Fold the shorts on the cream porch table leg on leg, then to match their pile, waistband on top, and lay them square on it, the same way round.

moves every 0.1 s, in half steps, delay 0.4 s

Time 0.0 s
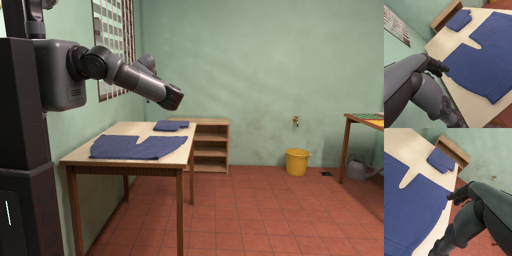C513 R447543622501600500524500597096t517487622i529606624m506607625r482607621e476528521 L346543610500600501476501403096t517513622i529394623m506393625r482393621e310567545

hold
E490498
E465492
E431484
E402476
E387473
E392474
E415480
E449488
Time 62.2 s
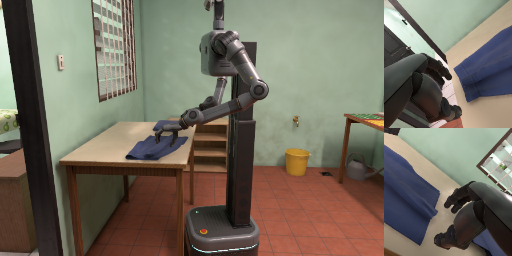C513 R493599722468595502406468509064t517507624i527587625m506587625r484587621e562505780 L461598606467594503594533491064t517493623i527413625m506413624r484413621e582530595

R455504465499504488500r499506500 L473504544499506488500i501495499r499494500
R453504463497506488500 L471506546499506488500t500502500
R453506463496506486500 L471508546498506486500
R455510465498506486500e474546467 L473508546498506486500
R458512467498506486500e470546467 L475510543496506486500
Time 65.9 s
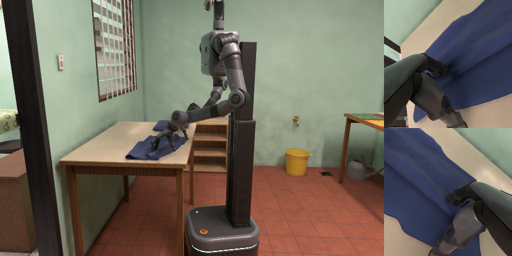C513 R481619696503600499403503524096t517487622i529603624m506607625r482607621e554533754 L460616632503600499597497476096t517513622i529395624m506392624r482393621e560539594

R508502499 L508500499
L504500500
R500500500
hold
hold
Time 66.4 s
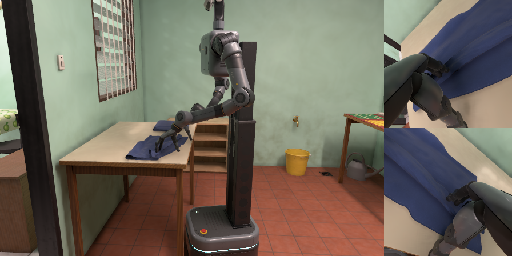C513 R485619695503600499403503524096t517487622i529603624m506607625r482607621e556532754 L464616631503600499597497476096t517513622i529395624m506392624r482393621e564538593

R502500500 L502500500
R506500499 L504500500
R510500499 L508500497
R514502496 L514500496
R518502496 L520500496
R522500495 L522500495
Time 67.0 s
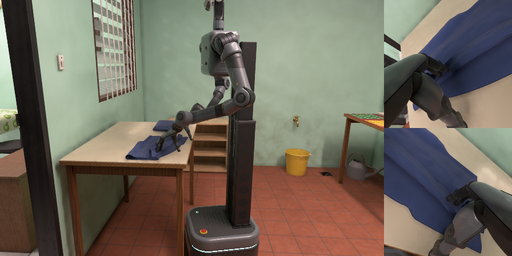C513 R485619695503600499403503524096t517487622i529603624m506607625r482607621e557532754 L465617631503600499597497476096t517513622i529395624m506392624r482393621e565538593

R526500495i500504499 L526502495
R529500492 L529502492
R533502492i500504499 L531500492
R533502492i500501500 L535500492
R535500492i500499500 L537500491
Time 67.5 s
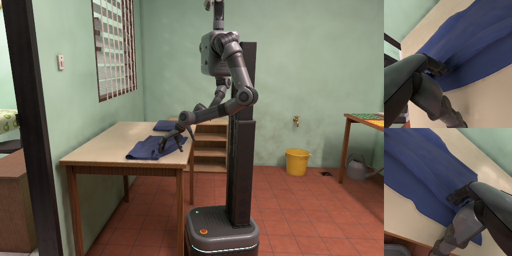C513 R491619693503600499403503524096t517487622i529605624m506607625r482607621e559531754 L471617629503600499597497476096t517513622i529395624m506392624r482393621e569536592

R537500491 L537500489
R539500489e510492503 L539500489
R541500489 L541500491
R535500492 L535500492
R528498495 L530498494
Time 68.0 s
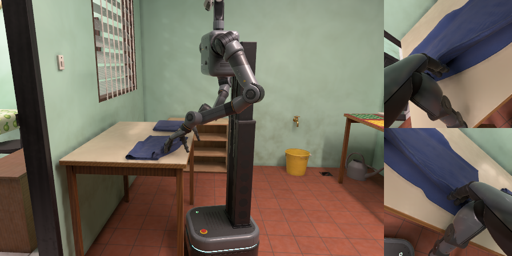C513 R500619691503600499403503524096t517487622i529606623m506607625r482607621e564529753 L479617627503600499597497476096t517513622i529395624m506392624r482393621e577532592

R518492496 L522492495
R512486497 L518484496
R508478497 L514478496
R506474499 L510474497
R504476500 L506476497
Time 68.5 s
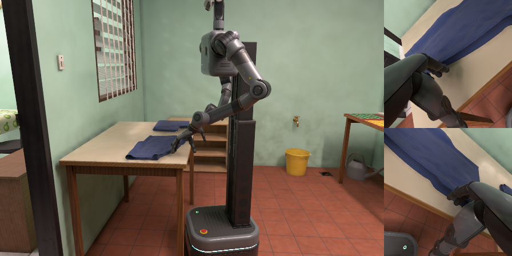C513 R509618689503600499403503524096t517487622i529606623m506607625r482607621e566527753 L488616625503600499597497476096t517513622i529395624m506392624r482393621e584527592

R502480500 L506482497
R500484500 L502486500
R500490500 L500492500
L500496500
hold
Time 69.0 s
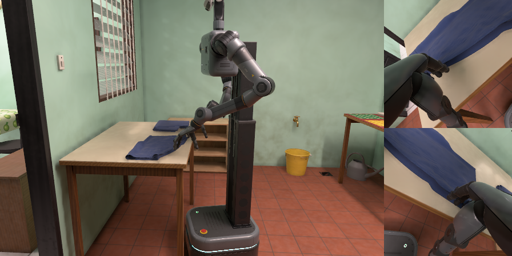C513 R510612689503600499403503524096t517487622i529606623m506607625r482607621e569524754 L491610624503600499597497476096t517513622i529395624m506392624r482393621e588523589

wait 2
R496498500t500505502i499489502m500494500r500495500
R494496501500498500500t500511502i498484502m500489500r501489500 L500498498
R490492499500496500500t500512502i498484501m500489500r501489500 L500496496
R486488498500494500500t500512501i499488500m500489500r501489500 L500496496
R480484498500492500500i500496500m500489500r501489500 L497494494500500502500
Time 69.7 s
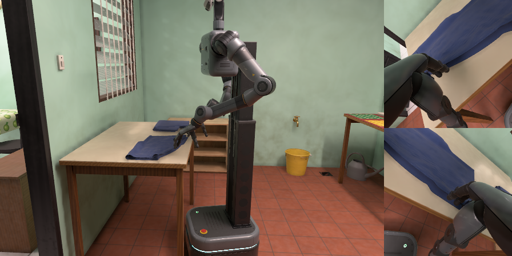C513 R510611689503600499403504524096t517487622i529606623m506607625r482607621e569524755 L491609624503600499597497476096t517513622i529395624m506392624r482393621e588523589

R473480497500490500500i500497500m500490500r501490500 L497492492
R469476496500488502500t500503498m500495500r500496500 L497492492500500502500
R467474494500486502500t500498500i500499500m500500499r500497500 L495490493502500504500
R463470490500484502500t500507500i499493500m500497499r500499500 L495488491
R458468489498482502500t500501500i500499500m500498500e472510516 L495488489500498504500
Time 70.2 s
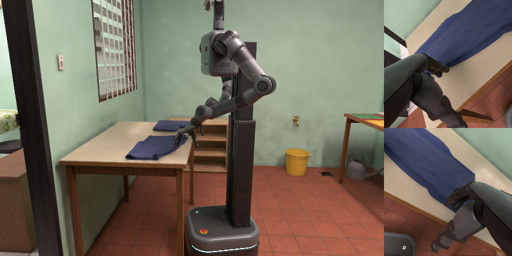C513 R506608688504600499402504519068t517503625i527587625m506590625r484590621e568524756 L490608623502600499597498476096t517513622i529395624m506392624r482393621e589522588

R454468487498480502500t500501499e466512516 L494486487
R452468486500478502500t500501500e465512512 L492484487500500504500
R449468482500478502500t500509500i500495500m500497500e461514509 L492484485500500504500
R447468480500476502500t500502500i500501500m500501500 L492484483501498506500
R447472476500474502500t500506500i500497500m500499500 L492484481501498506500
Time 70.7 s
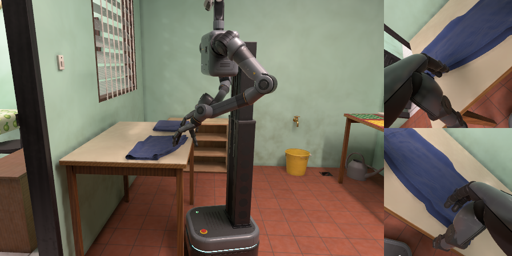C513 R494600686502600499400502502061t517506624i527583625m506585624r484586621e562526760 L489604620499600500597501477096t517513622i529395624m506392624r482393621e590520586

R446476474500472502500t500497500i500503500m500502500 L492482483502500504500
R444478469500470500500i500502500 L490480483503500506500
R441478463500468500500m500501500 L490480481501498506500
R440478457498468500500 L490482481501498506500
R442480453498466500500e410518493 L490480481501498506500
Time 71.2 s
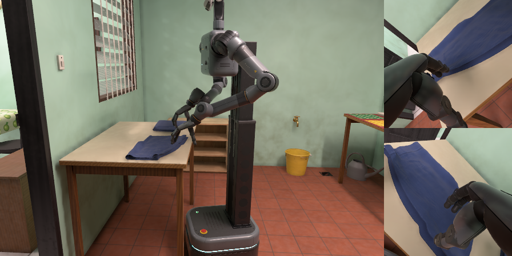C513 R481592680500600500402500481056t517511624i527583625m506584625r484586621e549531761 L487600616495600501597505478096t517513622i529395624m506392624r482393621e590517583

R443482447500466500500e404516488 L489480479501498506500
R443482445500466502500 L489482479501500506500
R445486442498466502500 L487480479501500506500
R449488442498466500500 L489480479503498506500
R453492443500466500500 L489482479503498508500
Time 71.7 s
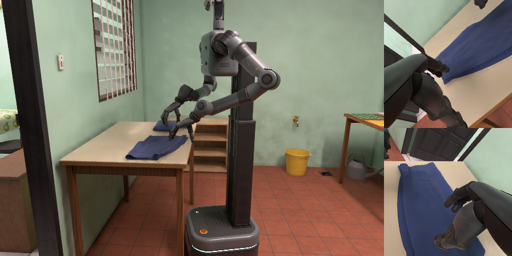C513 R465587669501600500412500452060t517509624i527585625m506585625r484586621e526536759 L484595611489599502597511479096t517513622i529395624m506392624r482393621e591514581

R457494445500466500500 L490482481501498510500
R459496447498468500500 L490482481501498508500
R463498448498470500500 L488482481501498508500
R466500450500472500500 L488482481501498508500
R468500450500472500500 L490482481501498508500
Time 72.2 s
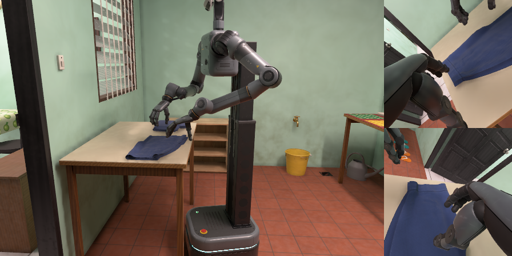C513 R450584652500600500434500425060t517508624i527585625m506585625r484586621e503536752 L480589605482598504596518480096t517513622i529395624m506392624r482393621e592512578

R470498451498472500500 L490484483501500506500
R472500453498474500500 L490486483501500506500
R475502457500476500500 L490486485501498506500
R479500458500478500500 L490486485501498506500
R481500462500480502500 L490488487501500506500
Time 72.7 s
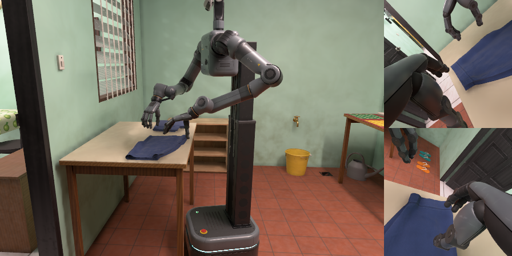C513 R441584640501600500455500411060t517508624i527585625m506585625r484586621e485531742 L477584601476597505595525482096t517513622i529395624m506392624r482393621e593510577

R483502464498480502500 L493490489501500506500
R486502467498482500500 L493490489
R486500471500486500500 L495492491500498504500
R489500473500488500500 L495492493
R491502479500488500500 L495494493500500504500
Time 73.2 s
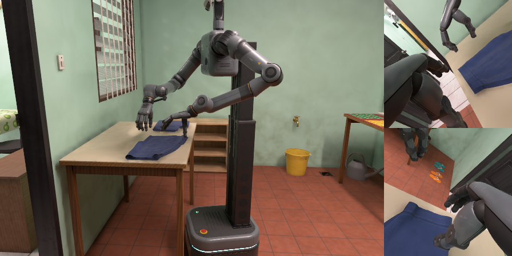C513 R434584627500600500477500403060t517508624i527585625m506585625r484586621e475525731 L474581597470595505594531482096t517513622i529395624m506392624r482393621e593509577

R494502483500490500500 L495494495
R496502486500494500500 L497496494500500502500
R499500490500496500500 L498496496
R498500496
R498500498500498500500
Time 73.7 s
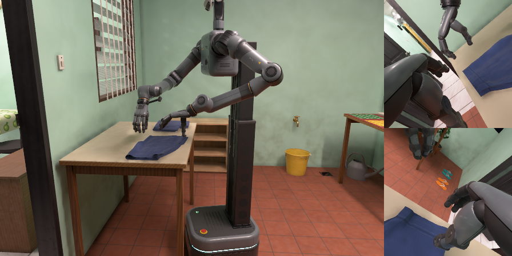C513 R432585621500600500488500401060t517508624i527585625m506585625r484586621e470521723 L473579594467594506593533483096t517513622i529395624m506392624r482393621e593509576

hold
hold
hold
R502508500e498506502 L500508500e500508500
R500524500e498522502 L500524500e500524500
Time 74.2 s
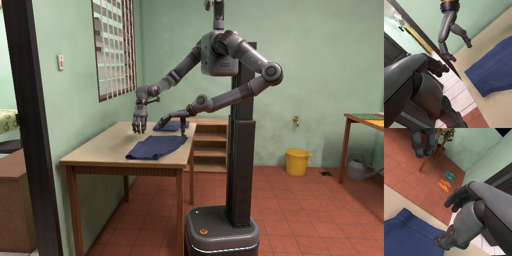C513 R431585619500600500491500400060t517508624i527585625m506585625r484586621e469521721 L472578594467594506593534483096t517513622i529395624m506392624r482393621e593509576

R500540502e500538502 L500540500e500540500
R500550500e502544500 L500550500e498548502
R500550500e502544500 L500550500e499548504
R500546500e502542500 L500546500e498544502
R500540500e500540500 L500540500e500540500
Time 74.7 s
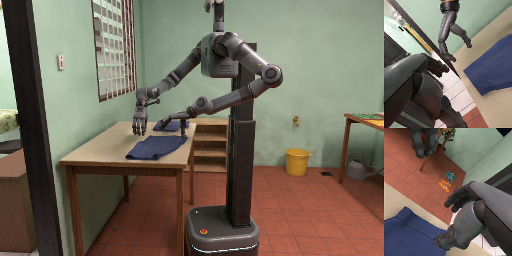C513 R431590619500600500491500400060t517508624i527585625m506585625r484586621e469525721 L472583594467594506593534483096t517513622i529395624m506392624r482393621e593513576

R500538500e500540500 L500538500e500540500
R500532500e498540502 L500532500e502536498
R500518500e497530504 L500520500e501524494
Le501510496
hold
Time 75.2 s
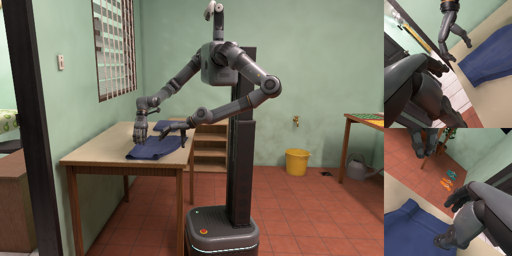C513 R431602619500600500491500400060t517508624i527585625m506585625r484586621e469537721 L472596594467594506593534483096t517513622i529395624m506392624r482393621e592525577

hold
hold
hold
R502506500
R504510500
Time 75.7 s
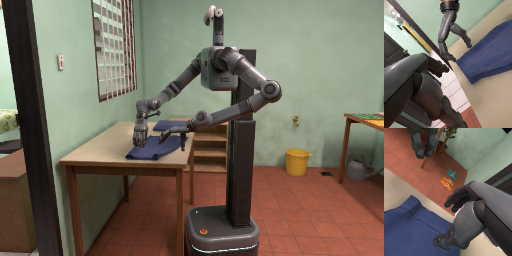C513 R431605619500600500491500400060t517508624i527585625m506585625r484586621e469540722 L472598594467594506593534483096t517513622i529395624m506392624r482393621e593529576

R508514499
R510520499
R512526499
R512530499
R510532501
R506534501500500502500
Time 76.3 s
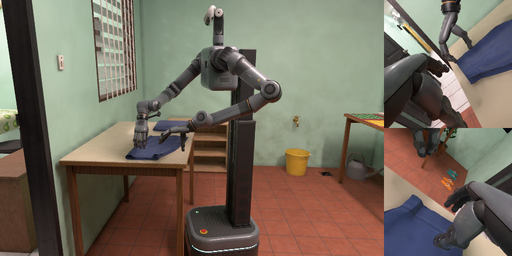C513 R433608619500600500491500400060t517508624i527585625m506585625r484586621e470541721 L472598594467594506593534483096t517513622i529395624m506392624r482393621e593529576

R504530500
R504524500
R502518500
R500512500
R500506500
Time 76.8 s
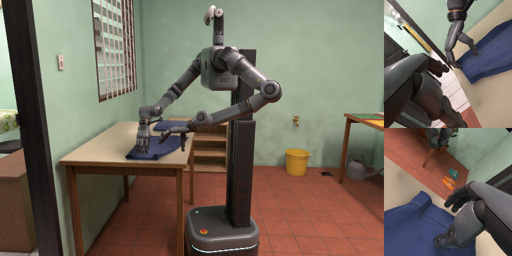C513 R435616619500600500491500400060t517508624i527585625m506585625r484586621e473544719 L472598594467594506593534483096t517513622i529395624m506392624r482393621e593529576

hold
hold
R502502500
R500504502
R500506502
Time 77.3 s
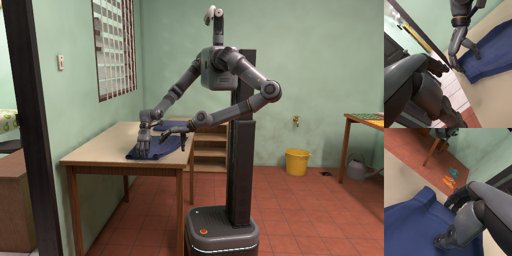C513 R435619619500600500491500400060t517508624i527585625m506585625r484586621e473544718 L472598594467594506593534483096t517513622i529395624m506392624r482393621e593529576

R500508504
R500510504
R500512504
R500510502
R500510504t500500499
hold
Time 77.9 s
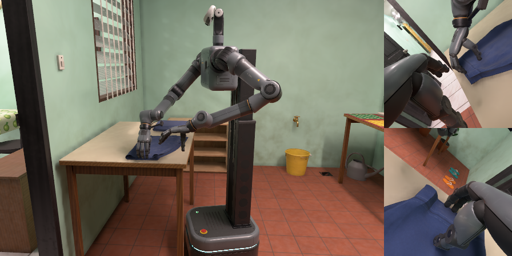C513 R435621619500600500492500400060t517509624i527585625m506585625r484586621e474545718 L472598594467594506593534483096t517513622i529395624m506392624r482393621e593529576

L498500500
hold
hold
R501510506t500504500i500498499m500497500r500497500
R501510508t500506501i500495500m500495500r500495500
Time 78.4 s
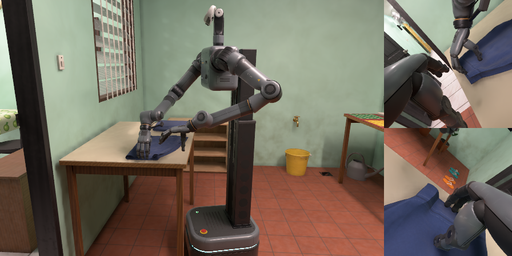C513 R435621619499600500492500400060t517508623i527585625m506585624r484586621e474545718 L472598594467594506593534483096t517513622i529395624m506392624r482393621e593529576

R501510510t500506501
R499510510t501506500i499494500m500495500r500495500
R499510510i500495500m500495500r500495500
R499510510t501504500i500495500m500495500r500495500
R499510510t500504500i500495500m500495500r500495500
R499510510t500504500i500495500m500495500r500495500
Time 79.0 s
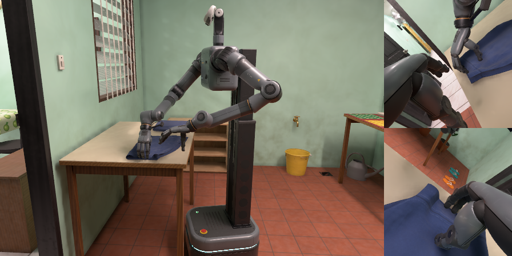C513 R435621620499600500492500400052t516512624i527581625m506581624r484581621e474545719 L473598594466594506593534483096t517513622i529395624m506392624r482393621e593529576

R501510510t500504500i500495500m500495500r500495500
R501510510t500504500i500495500m500496500r500494500
R499510510i500495500m500496500r501494500
R499510510t501503500i500495500m500496500r501494500
R499510510t501503501i500495500m500496501r501494500
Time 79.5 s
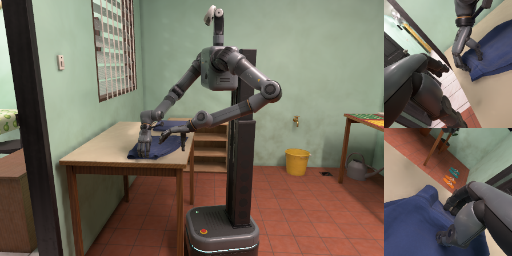C513 R435621622499600500492500400041t516517623i526575625m506575624r485573621e474545721 L472598594466594506593534483096t517513622i529395624m506392624r482393621e593529576

R499510510t500503501i500495500m500496501r501494500
R499510512t500503501i499495500m500496501r501494500
R501512512t500504500i499494500m500494500r501494499
R501512512t500505500i499494500m500494500r501493499
R499512512t500505500i499494500m500494500r501494499
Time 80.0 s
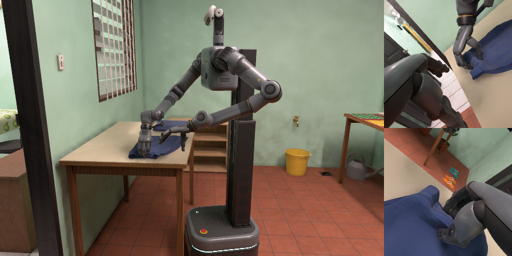C513 R435621623499600500492500400030t517522623i526569625m506570625r486565622e474545722 L472598594467594506593534483096t517513622i529395624m506392624r482393621e593529576

R499512512i499493499m500494499r500495500
R499512512t501505500i499493499m500494499r500495500
R499514512t501505500i499493499m500494499r500495500
Rt501505500i499494500m500494500r501494500
Rt501501500i500498500m500499500r500496500
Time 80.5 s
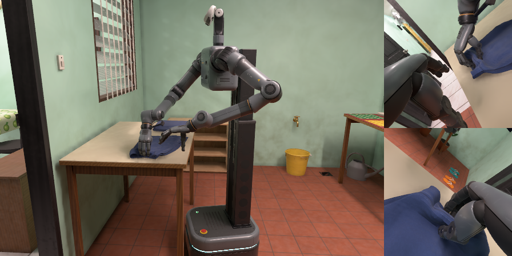C513 R436621625499600499492499400017t516528624i525562625m506563625r487556621e474546724 L473598594467594506593534483096t517513622i529395624m506392624r482393621e593529576

Rt502516496i499490497m500494498r500499499
Rt504530488i498482492m500490495r500499499
Rt505539482i498476489m500487494
hold
hold
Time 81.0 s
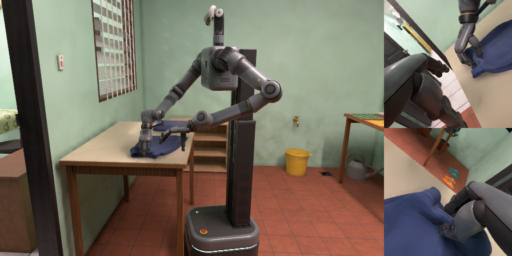C513 R436621625499600499492499400013t516530624i525559626m506561625r487552622e474546724 L473598594466594506593534483096t517513622i529395624m506392624r482393621e593529576

R499510508
R499504510m500487495
R499496512
R500486514i498478490
R500476516t506533484m500487494r500497499
R500466518i498478490
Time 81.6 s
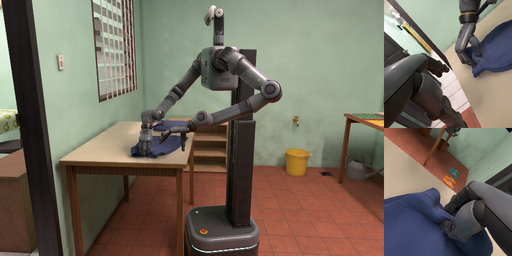C513 R436621626499600499492499400005t516536622i524557625m506559625r487553621e474546725 L472598594467594506593534483096t517513622i529395624m506392624r482393621e593529576

R502460520t506533484i498478490
R501458524
R502458530i498477490
R504458534
R504458536t506534483m500486494r500497500
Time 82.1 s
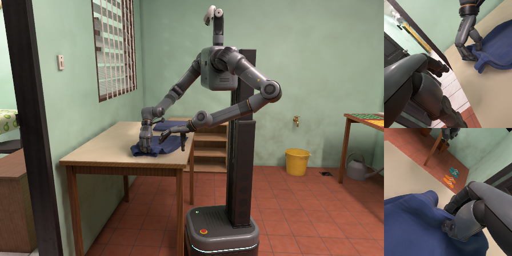C513 R436615629499600500491500400004t516537622i524556625m506559625r487552621e474545732 L472598594467594506593534483096t517513622i529395624m506392624r482393621e593529576

R503458538i498477489
R503462538
R503466538
R503470538
R502474536
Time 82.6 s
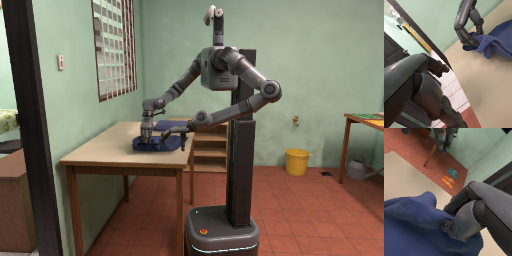C513 R437603638499600500491500400004t515536622i524556625m506559625r487552622e474542743 L472598594467594506593534483096t517513622i529395624m506392624r482393621e593529576

R502480530
R503484524
R502490518
R499494512
hold
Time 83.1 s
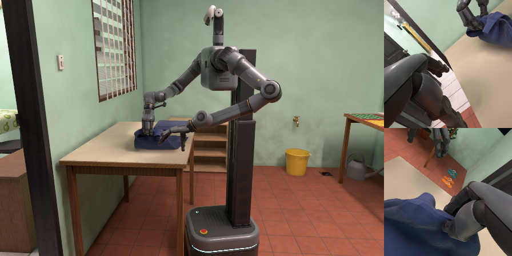C513 R438594649499600500491500400004t515536622i524556625m506558625r487551622e475538753 L472598594467594506593534483096t517513622i529395624m506392624r482393621e593529576

hold
hold
hold
hold
hold
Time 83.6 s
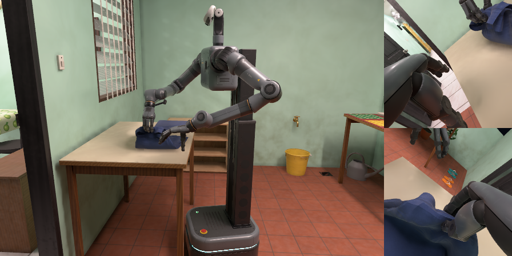C513 R438593651500600500491500400004t515536622i524556625m506558625r487551622e475537756 L472598594467594506593534483096t517513622i529395624m506392624r482393621e593529576

R500496502e497492504
R500494504
R501492506498500500500
R501488508
R502484514496500500500
R502482518496500500500
R503478522496500499500
R501476524494500499500
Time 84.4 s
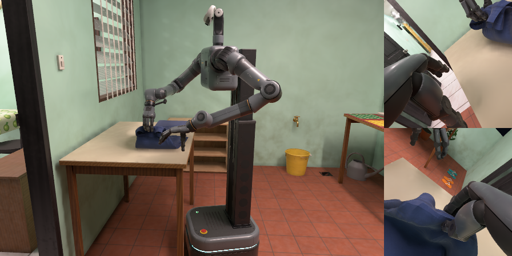C513 R438591652499600499491499400004t515536622i524556625m506558626r487551622e475535757 L472598594467594506593534483096t517513622i529395624m506392624r482393621e593529576

R501476528494500501500
R502474532494500501500
R502474536492500501500i498477489
R503476540490500501500
R504478546488500499500t507535483m500486493
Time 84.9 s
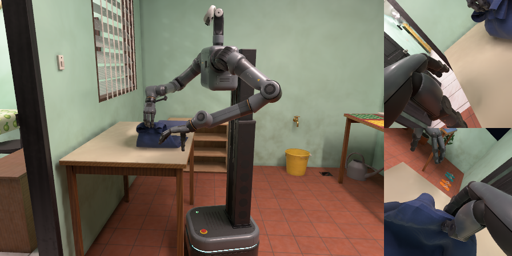C513 R438585658499600494491494401004t515536622i524556625m506558626r487551622e478532765 L472598594467594506593534483096t517513622i529395624m506392624r482393621e593529576

R502478550484500500500
R503482554482500502500
R503490556482500500500r500497499
R503504556482500500500
R503518554480500500500i498476489
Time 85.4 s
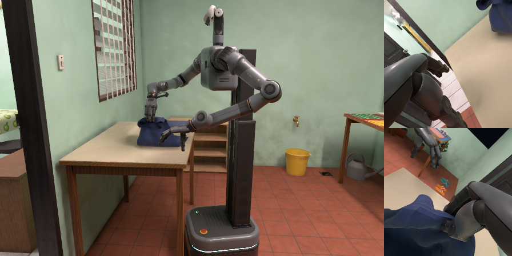C513 R439579669498599483491483402004t515537623i524556625m506559626r487551622e485525777 L472598594467594506593534483096t517513622i529395624m506392624r482393621e593529576

R502530552480500502500
R502536552482500502500m500485493
R502538550484500500500
R504536546486498500500
R503534544488498501500
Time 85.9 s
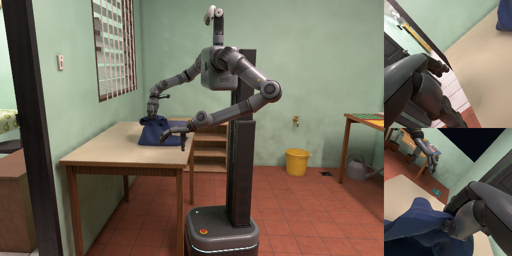C513 R440581683497594466492466406004t515537623i524556626m506559626r487550622e497519786 L472598594467594506593534483096t517513622i529395624m506392624r482393621e593529576

R503532544488500501500
R503530540490500501500
R503530538492500501500
R500530536492500501500e515516494
R502528532492500501500e511516493
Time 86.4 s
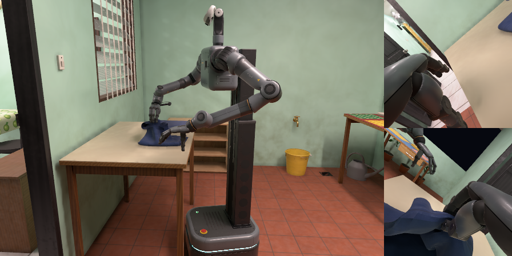C513 R441591697496588453492452412004t515537622i524556626m506559626r487550622e508526787 L472598594467594506593534483096t517513622i529395624m506392624r482393621e593529576

R501526528492500501500e511516493
R501524526494500499500
R501520524496500499500
R500516518496500500500
R502514514496500500500
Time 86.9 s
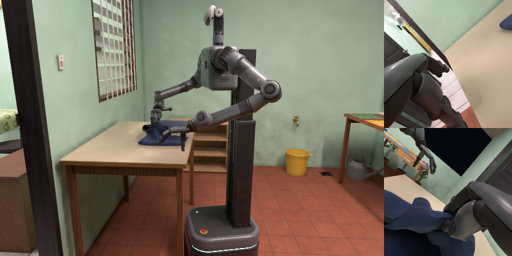C513 R441598705495584447493446416003t515537622i524556626m506559626r487550622e512531785 L472598594467594506593534483096t517513622i529395624m506392624r482393621e593529576

R501512512496500500500
R501508508
R501504506
hold
hold
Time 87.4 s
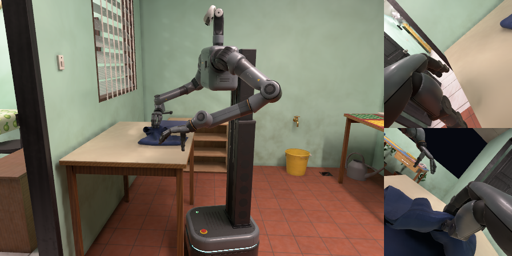C513 R442603710495582443493443418003t515537622i524556626m506559626r487550622e514534783 L472598594467594506593534483096t517513622i529395624m506392624r482393621e593529576

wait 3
R500502502
R499504506
R499506510
R500506514
R500510520
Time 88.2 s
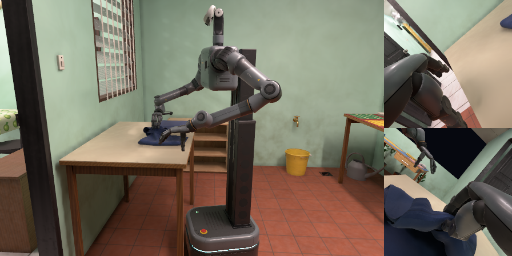C513 R442603711495582443493443418003t515537622i524556626m506559626r487550622e514535783 L472598594467594506593534483096t517513622i529395624m506392624r482393621e593529576

R501512522
R501512522
R501514522
R500512520
R500510516
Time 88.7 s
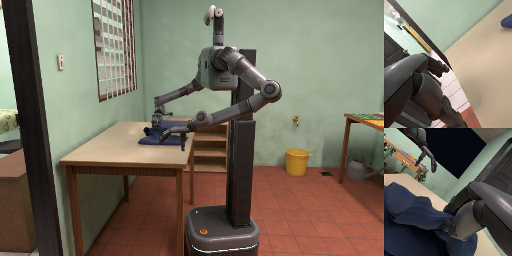C513 R442606715495582443493443418003t515537622i524556626m506559626r487550622e514535782 L472598594467594506593534483096t517513622i529395624m506392624r482393621e593529576

R499506512
R499504508
hold
hold
hold
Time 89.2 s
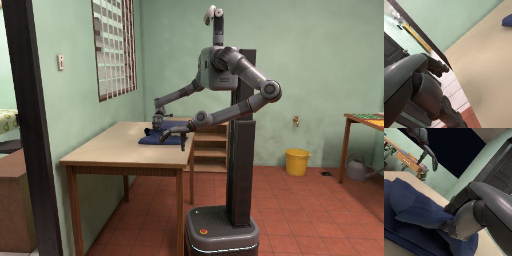C513 R442609720495582443493443418003t515537622i524556626m506559626r487550622e514536781 L472598594467594506593534483096t517513622i529395624m506392624r482393621e593529576

hold
Rt505522492i499487495m500495497r499508502
Rt502487504i502518503m500521502r497532504
Rt502459502i504545500m500542500r496547501
Rt502448498i504545498m500541499r496546497
Rt501457495i503535495m500526498
Rt500480495m500514497r499514496
Rt500495498
